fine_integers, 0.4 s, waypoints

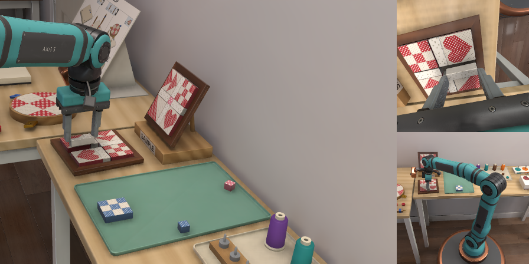R 257 476 60, -6 12 -99, -90 -44 0, 56. Camera 366 -694 635, 13 90 -43, 99 -10 9
25713,47583,5978,-25969,16233,1802,5599

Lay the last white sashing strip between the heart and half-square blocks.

25543,47744,5326,-25889,16359,1796,5198
